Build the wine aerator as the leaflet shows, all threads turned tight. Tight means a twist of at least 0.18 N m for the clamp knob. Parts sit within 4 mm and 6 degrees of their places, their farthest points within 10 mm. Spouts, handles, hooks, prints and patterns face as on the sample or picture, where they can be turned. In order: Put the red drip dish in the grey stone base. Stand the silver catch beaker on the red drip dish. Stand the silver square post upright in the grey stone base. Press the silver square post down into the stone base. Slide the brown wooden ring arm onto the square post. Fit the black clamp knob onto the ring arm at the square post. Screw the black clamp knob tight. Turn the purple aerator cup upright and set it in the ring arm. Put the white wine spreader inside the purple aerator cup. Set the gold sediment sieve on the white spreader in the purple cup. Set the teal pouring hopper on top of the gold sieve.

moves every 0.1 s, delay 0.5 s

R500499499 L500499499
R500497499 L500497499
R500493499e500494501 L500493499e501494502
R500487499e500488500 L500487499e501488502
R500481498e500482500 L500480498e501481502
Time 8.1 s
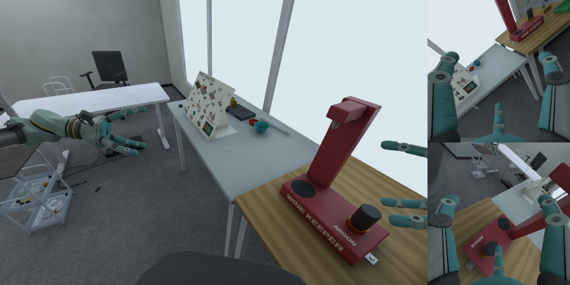C538 R585565298425542551559505581142t500418647i571541647m429541647e638593222 L441574356596524514514502401142t500582647i571459647m429459647e366546281 E509537

R500476498e501477500 L500475498e501477501
R500471498e502472502 L500470498e501475501
R500471499e501472502 L500471499e501475502
R500472499e501473501 L500472499e501474502
R500474499e500475500 L500474499e501475502
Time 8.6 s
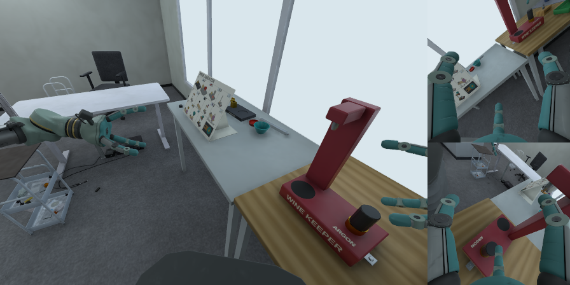C538 R585565298425542551559505581142t500418647i571541647m429541647e638592222 L441574356596524514514502401142t500582647i571459647m429459647e366545281 E509537

R500474499e500475500 L500474499e501474502
R500474499e500474500 L500473499e501474502
R500474499e500474500 L500473499e501473502
R500474499e500474500 L500473499e501473502
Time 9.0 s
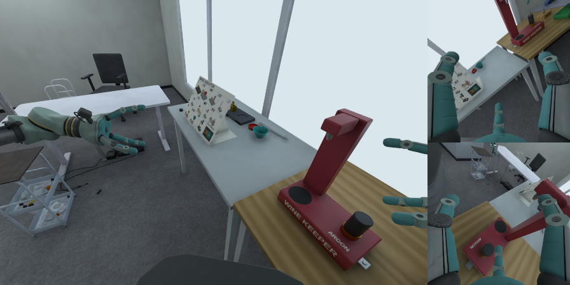C538 R585564298425542551559505581142t500418647i571541647m429541647e638591223 L441573356596524514514502401142t500582647i571459647m429459647e366545280 E509537

R500473498e500474501 L500473499e501473502
R500473498e500474501 L500473499e501474502
R500473498e500474501 L500474498e501474502
R500473499e500473501 L500473498e501474502
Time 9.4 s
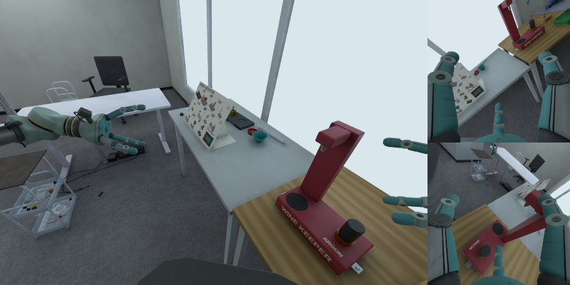C538 R585564298425542551559505581142t500418647i571541647m429541647e638591223 L441573356596524514514502401142t500582647i571459647m429459647e366545280 E509537

R500473499e500473500 L500472498e501473502
R500472499e500472500 L500471499e501472502
R500472499e500472500 L500471499e501472502
R500472499e500472500 L500472499e501472503
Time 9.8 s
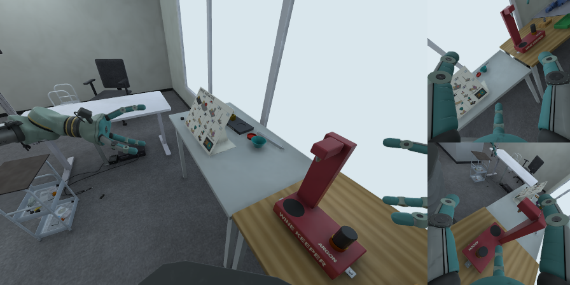C538 R585564298425542551559505581142t500418647i571541647m429541647e638592223 L441573356596524514514502401142t500582647i571459647m429459647e366546280 E509537

R500475499e499475500 L500475499e501473503
R500481498e498480499 L500481498e502476503
R500487498e498487499 L500487498e502483503
hold
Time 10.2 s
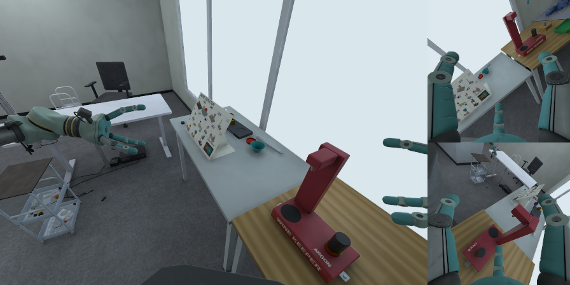C538 R585564298425542551559505581142t500418647i571541647m429541647e638591223 L441573356596524514514502401142t500582647i571459647m429459647e366545280 E509537

hold
hold
hold
hold
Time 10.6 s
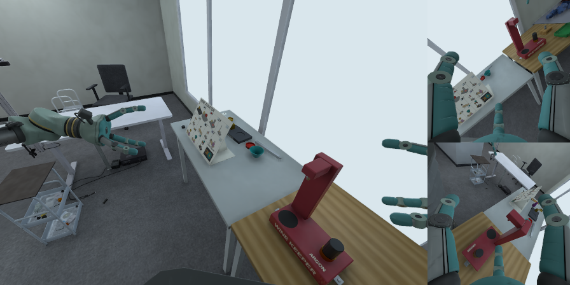C538 R585565298425542551559505581142t500418647i571541647m429541647e638593222 L441574356596524514514502401142t500582647i571459647m429459647e366545280 E509537

hold
hold
B501503496
B501508491
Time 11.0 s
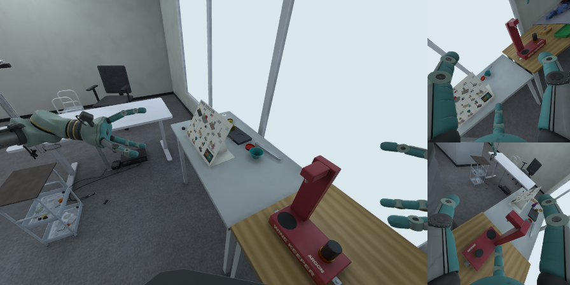C538 R585566298425542551559505581142t500418647i571541647m429541647e638593222 L441575356596524514514502401142t500582647i571459647m429459647e366546280 E509537

B502514485
B504520479
B505525473
R496498500 L497500501 B506529468
B507534464
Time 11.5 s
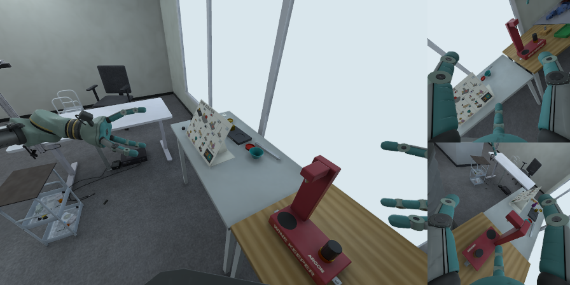C538 R585566298425542551559505581142t500418647i571541647m429541647e636593222 L441574356596524514514502401142t500582647i571459647m429459647e365546281 E509537

B508539458
B509543453
B510546448
B511550444
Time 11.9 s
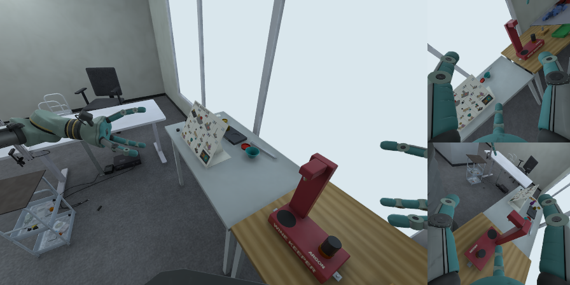C538 R585566298425542551559505581142t500418647i571541647m429541647e636593221 L440575356596524514514502401142t500582647i571459647m429459647e365546283 E509537

B512554440
B513558437
B514561434
B515563431
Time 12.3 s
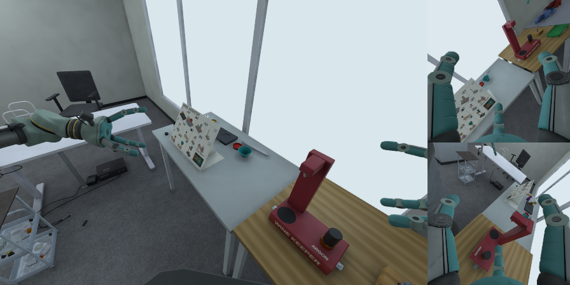C538 R585566298425542551559505581142t500418647i571541647m429541647e635593221 L441575356596524514514502401142t500582647i571459647m429459647e364546285 E509537

B516565428
B516567426
B517569424
B517570423
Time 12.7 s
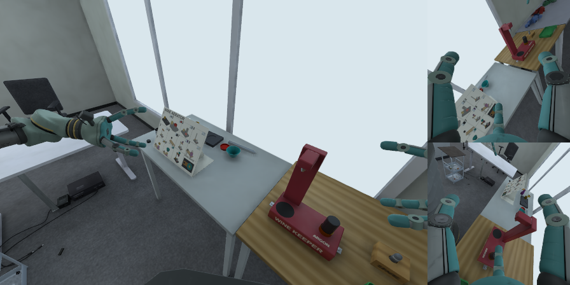C538 R585566299425542551559505581142t500418647i571541647m429541647e634593220 L441574356596524514514502401142t500582647i571459647m429459647e364546286 E509537

B517571422
B517571421
B518571421
B517570422
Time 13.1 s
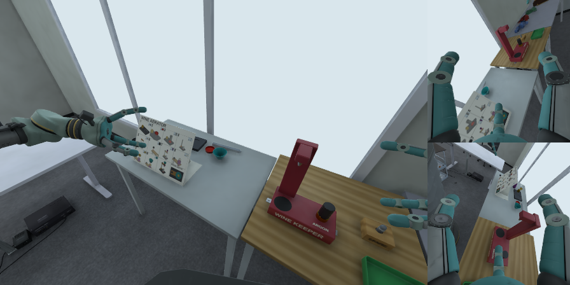C538 R585566299425542552559505581142t500418647i571541647m429541647e638593223 L441575356596524514514502401142t500582647i571459647m429459647e366546282 E509537

B517569424
B516568425
B516567426
B515565428
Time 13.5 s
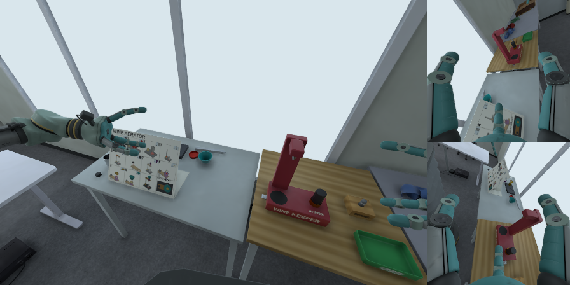C538 R585565299425542552559505581142t500418647i571541647m429541647e634593220 L441575356596524514514502401142t500582647i571459647m429459647e365546287 E509537

B515563431
B514560434
B513557438
B512553442
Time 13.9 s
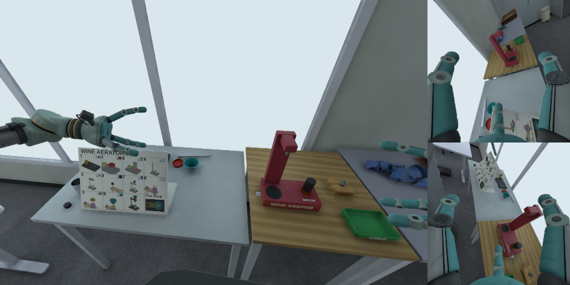C538 R585566299425542552559505581142t500418647i571541647m429541647e635593220 L441575356596524514514502401142t500582647i571459647m429459647e365546286 E509537

B511550445
B510546449
B509542454
B508537460
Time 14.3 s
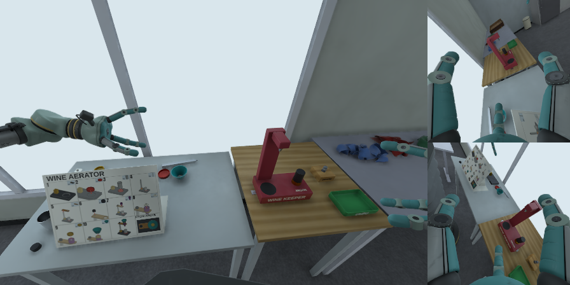C538 R585565298425542552559505581142t500418647i571541647m429541647e636593220 L441575356596524514514502401142t500582647i571459647m429459647e365546285 E509537

B507532464
L502498498 B506528469
B504523475
B503518481
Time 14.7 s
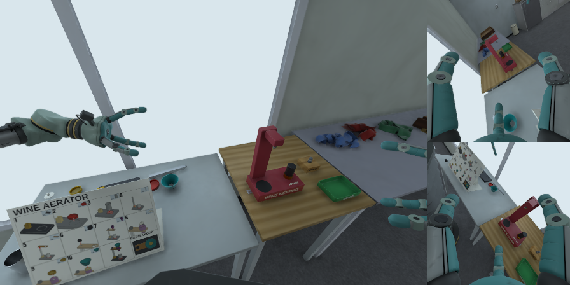C538 R586565298425542551559505581142t500418647i571541647m429541647e636593221 L441575356596524514514502401142t500582647i571459647m429459647e366546283 E509537

B502512487
B501507492
hold
hold
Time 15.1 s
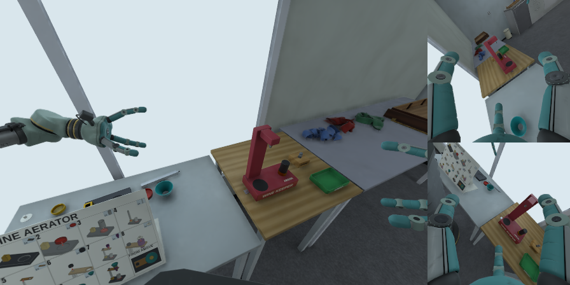C538 R586566298425542551559505581142t500418647i571541647m429541647e637593221 L441575356596524514514502401142t500582647i571459647m429459647e366546282 E509537

hold
hold
hold
hold
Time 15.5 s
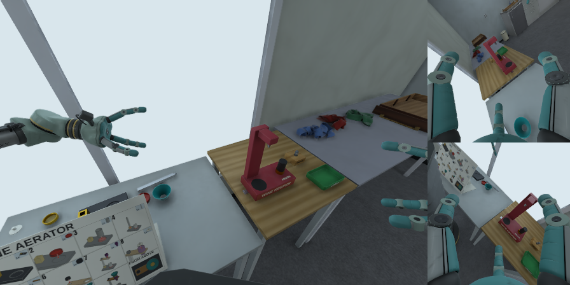C538 R586565298425542551559505581142t500418647i571541647m429541647e638593222 L441575356596524514514502401142t500582647i571459647m429459647e367546280 E509537

E505501
E524503
E556507
E590512
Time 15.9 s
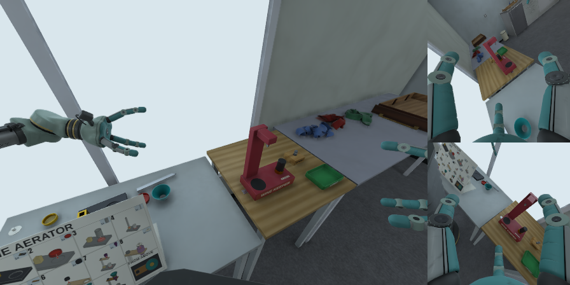C538 R585566298425542551559505581142t500418647i571541647m429541647e637593222 L441575356596524514514502401142t500582647i571459647m429459647e366546281 E509537

E619516
E635519
E637519
E623517
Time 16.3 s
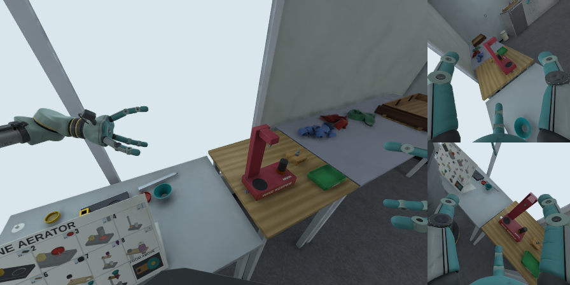C538 R589565294428542555562505578142t500418647i571541647m429541647e637593215 L447574359597524510509502400142t500582647i571459647m429459647e369546287 E512537

E595513
E558508
hold
hold
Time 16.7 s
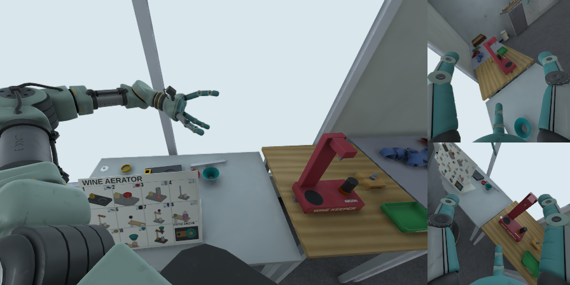C542 R610564245462542582592505539142t500418647i571541647m429541647e616592153 L516573368590524463461502408142t500582647i571459647m429459647e413545342 E540541

hold
hold
hold
hold
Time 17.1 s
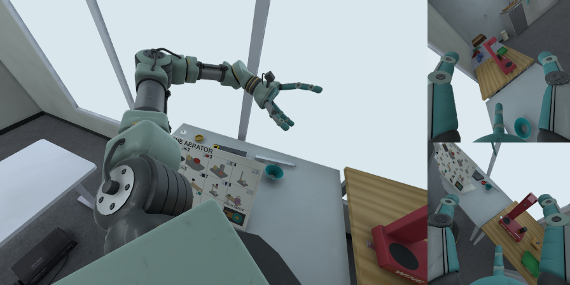C545 R609563202496542591600505502142t500418647i571541647m429541647e579590114 L568572352569524432429502429142t500582647i571459647m429459647e463543367 E562544

L498510503501500500500t500496500i496502500m504502500
L498522508504501500500t500488500i489506500m511506500e507510502
L497535513509502499500t500488500i490506500m510506500e509511502
L497541515515503498500t500490500i491506500m509506500
L497540514519505498500t500494500i491506500m509506500
L497535512521506499500t500495500i490505500m510505500e512506502
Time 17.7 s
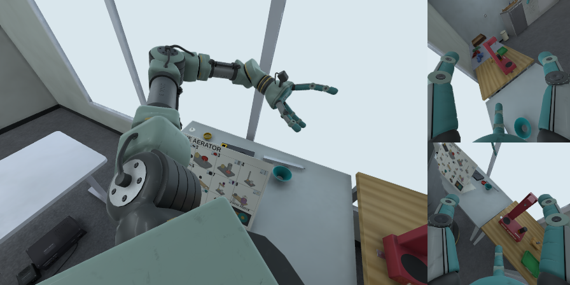C545 R608563200498542591600505500142t500418647i571541647m429541647e577590113 L571572351568524430428502431142t500582647i571459647m429459647e466543368 E563544

L498530511522507499500t500495500i490505500m510505500
L498528510522507499500t500494500i491505500m509505500
L498528510522508499500t500492500i496502500m504502500
L498528509521509500500t500492500i497502500m503502500
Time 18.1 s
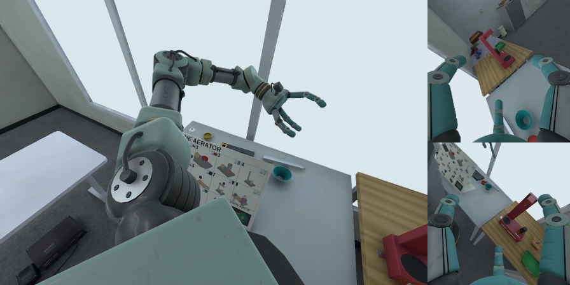C545 R608563200498542591600505499142t500418647i571541647m429541647e577590113 L570585355566532432426512434119t500568647i559466647m441466647e469547368 E563544

L498527510521510500500t500498500i499501500m501501500
L498527509521511500500t500495500i487508499m513508499e514503501
L498527510520511500500t500499500i499501500m501501500e514505501
L498527509520511501500t500496500
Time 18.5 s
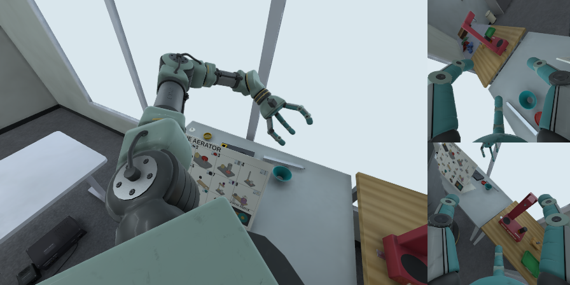C545 R608563200498542591600505499142t500418647i571541647m429541647e577590113 L569597360561548437421529446097t500561647i547473647m453473647e472548369 E563544

L499527509519512501500m495497500
L498527509519513502500
L498528509519514502500
L499527509519514502500
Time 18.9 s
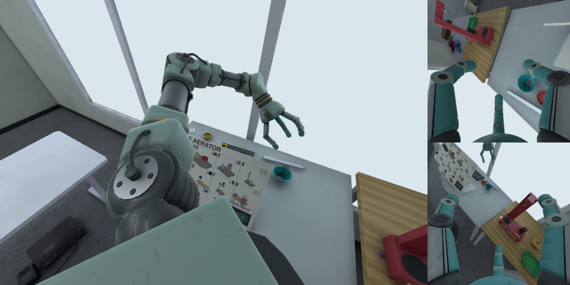C545 R608563200498542591600505499142t500418647i571541647m429541647e577590113 L569608364553564444415541466082t500554647i540477647m460477647e476549369 E563544

L498528509518514503500e517505499
L498527510517514504500
L498528510517515504500
L499527509516516504500
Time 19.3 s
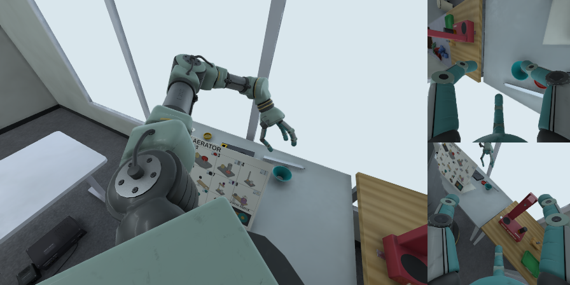C545 R608563200498542591600505499142t500418647i571541647m429541647e577590113 L568619368544576453411545490087t500552647i544475647m456475647e482549369 E563544

L499528509516516505500e522508497
L499528509515516505500e522511497
L498528509515517506500e525511497
L498527509514517506500
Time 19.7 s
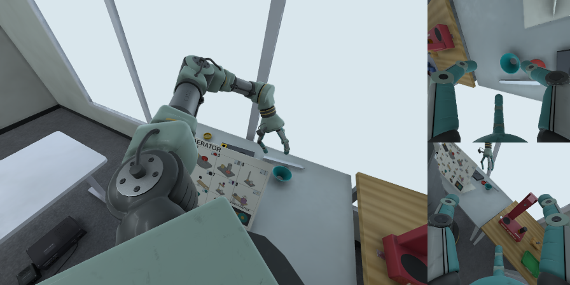C545 R608563200498542591600505499142t500418647i571541647m429541647e576591113 L568629372534587464410541515087t500552647i545475647m455474647e488550369 E563544

L498528509514517507500
L499530509514517508500e528517493
L498533511513517508500
L498537512511516508500
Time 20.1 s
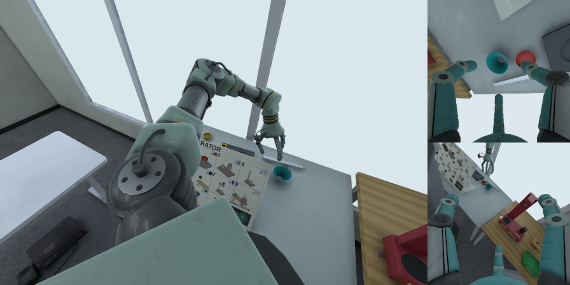C545 R608562200498542591600505499142t500418647i571541647m429541647e577590113 L567640375522594476414531541087t500552647i545475647m455474647e495553368 E563544

L498539513509513507500
L498540512507510505500
L498534509504506503500
L498526505
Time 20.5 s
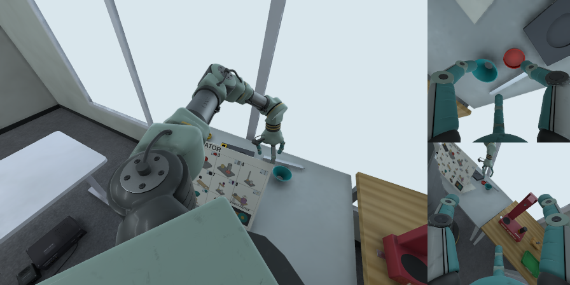C545 R608562200498542591600505499142t500418647i571541647m429541647e577590113 L566651379510599489423514562087t500552647i545475647m455474647e504558365 E563544

L499514502
hold
L499500499
hold
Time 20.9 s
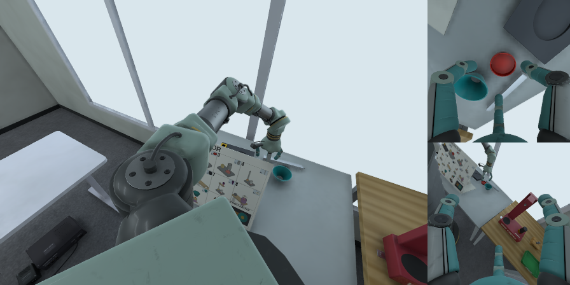C545 R608562200498542591600505499142t500418647i571541647m429541647e576590113 L566665384500600499433501575087t500552647i545475647m455474647e512567362 E563544

hold
hold
hold
L498498499
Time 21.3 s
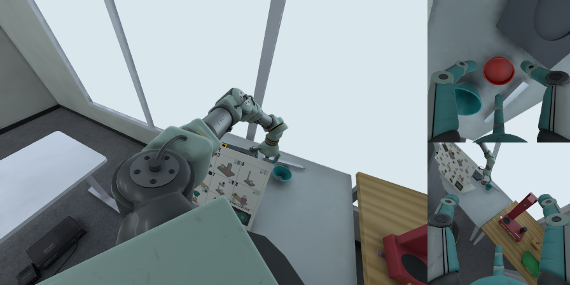C545 R608562200498542591600505500142t500418647i571541647m429541647e576590113 L566671385500600499434500576087t500552647i545475647m455474647e514571360 E563544

L498497499
hold
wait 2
L499505500t500496500i496502500m504502500
L499512501
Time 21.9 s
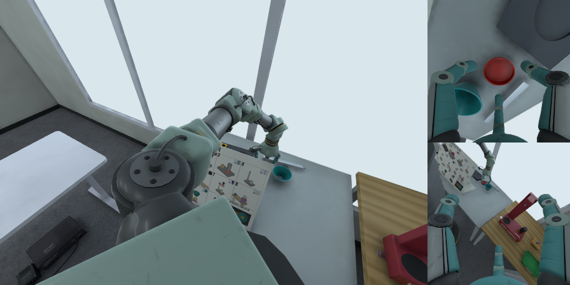C545 R608562200498542591600505500142t500418647i571541647m429541647e576590113 L565671385500600500434500575087t500552647i545475647m455474647e513570361 E563544

L499515500501500500500t500495500i496502500m504502500
L499513500t500495500i496502500m504502500
L499508500t500495500i496502500m504503500
Lt500495500i496503500m504503500
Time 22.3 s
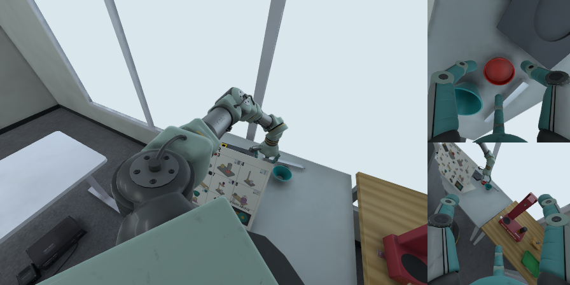C545 R608562200498542591600505500142t500418647i571541647m429541647e577590113 L565671385500600500434500575086t500551647i544475647m456475647e513571361 E563544

Lt500495500i495503500m504503500
Lt500494500i495503500m505502500
Lt500494500i495503500m505502500
Lt500498499i498501499m501500499
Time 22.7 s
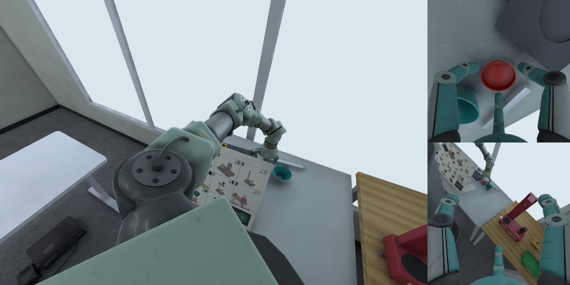C545 R608562200498542591600505499142t500418647i571541647m429541647e576590113 L565676386500600500434500575074t500545647i539477647m461477647e515575359 E563544

Lt500494498i492504498m508505498
Lt500489497i485508496m514509496
Lt500486496i481511494m518511495
hold
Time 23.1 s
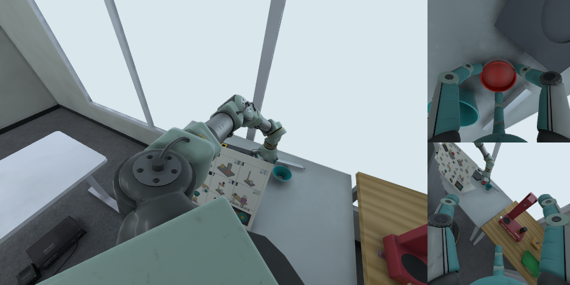C545 R608562200498542591600505500142t500418647i571541647m429541647e576590113 L565677386500600500434500575065t500539647i535480647m464479647e515575359 E563544

Li483510495
L498496499m518510495
L496487501
L491476504
L477471512
L460473521
L447479528
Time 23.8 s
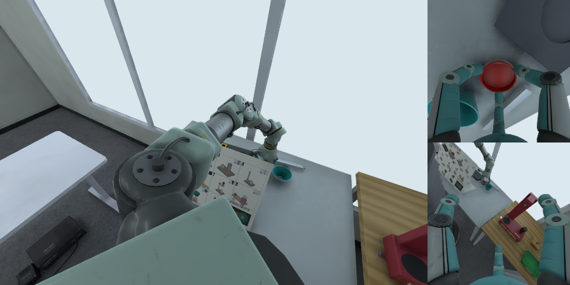C545 R608562200498542591600505500142t500418647i571541647m429541647e576590113 L565676386500600500434500575062t500538646i534480646m465480646e515575359 E563544

L444485530499500500500
L448493528
L456500523
L471508515
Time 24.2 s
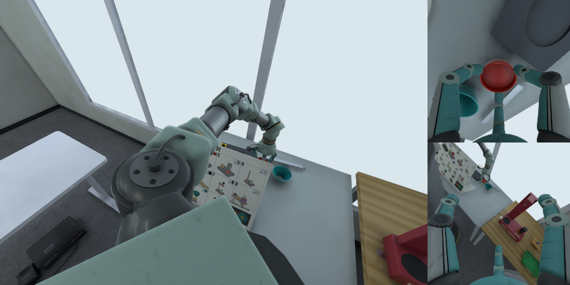C545 R608562200498542591600505500142t500418647i571541647m429541647e576590113 L558668389500600501434499575062t500538646i534480646m465480646e507568364 E563544

L484513507
L494510502
L498505500
hold
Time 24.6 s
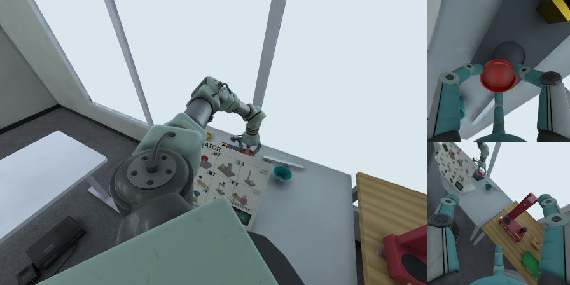C545 R608562200498542591600505500142t500418647i571541647m429541647e577590113 L541665399500600500434500575062t500538646i534480646m465480646e493565367 E563544

hold
hold
L500501499
L501504498
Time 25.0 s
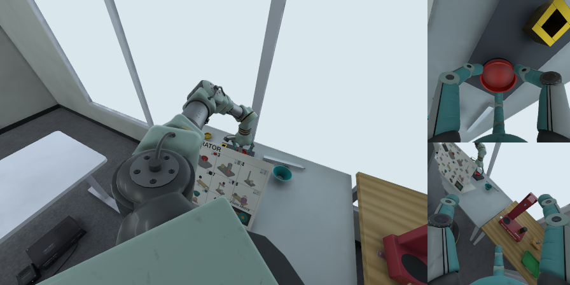C545 R608562200498542591600505499142t500418647i571541647m429541647e577590113 L536669402500600500434500575062t500538646i534480646m465480646e492568367 E563544

L501507498
L500508499
hold
L499502500
hold
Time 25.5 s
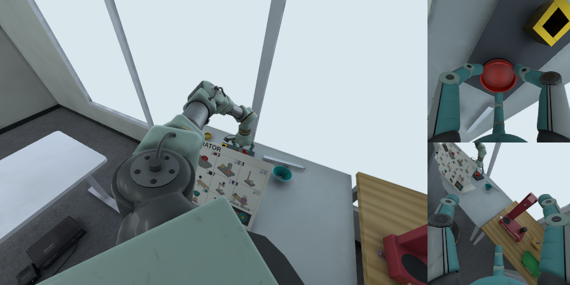C545 R608562200498542591600505500142t500418647i571541647m429541647e577590113 L537670402500600500434500575062t500538646i534480646m465480646e492568367 E563544

hold
hold
hold
hold
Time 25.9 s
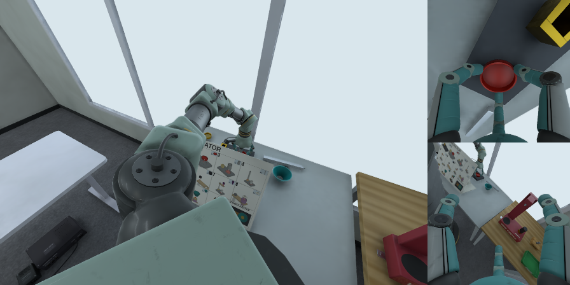C545 R608562200498542591600505499142t500418647i571541647m429541647e577590113 L537673402500600500434500575062t500538646i534480646m465480646e493570366 E563544

L500498498
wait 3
L499499500t500490498i487507497m513508497
Lt500497499i495503499m505503499
Lt500501500i501500500m499500500
Lt500502500i502499500m498499500
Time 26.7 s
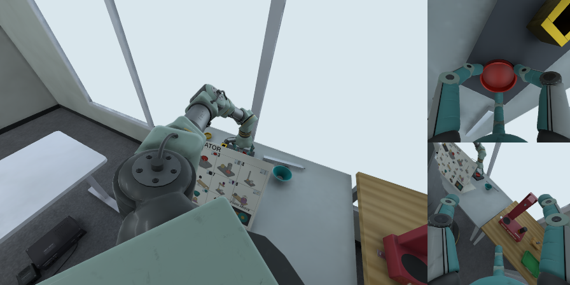C545 R608562200498542591600505500142t500418647i571541647m429541647e577590113 L537673401500600500434500575062t500538646i534480646m465480646e493570366 E563544

L499498499t500503500i503498500m497498500
L499495499t500504500i503498500m497498500
L499486499t500510500i508495500m492495500
L499474499m494496500
L499458499
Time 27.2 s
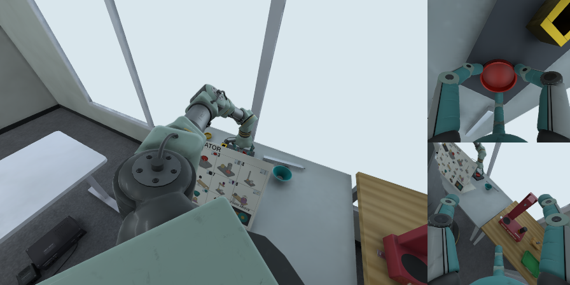C545 R608562200498542591600505500142t500418647i571541647m429541647e577590113 L537673402500600500434500575066t500540646i536480647m463479646e494570366 E563544

L499445499500499500500
L496438500500498500500
L492436500500497500500e472472502
L485437502500496500500e467477501
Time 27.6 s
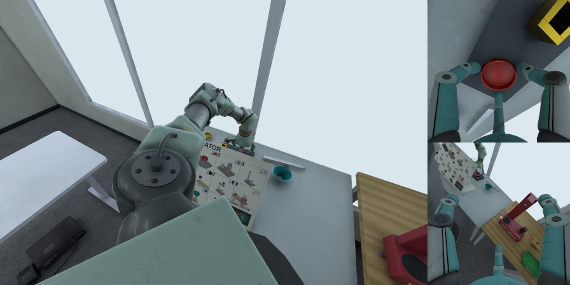C545 R608562200498542591600505500142t500418647i571541647m429541647e577590113 L537669401500600500434500575081t500549647i542476647m457476647e492567367 E563544

L478438504500495500500
L469443507500494500500
L461449508500494500500
L453458510499493500500
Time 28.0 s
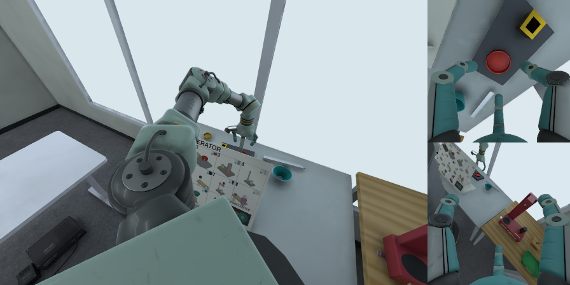C545 R608562200498542591600505500142t500418647i571541647m429541647e577590113 L536649402500600500433500574085t500551646i544475647m456475646e483556369 E563544

L447466511499493501500
L442473512499493501500
L439478510500494501500
L438481507500494500500
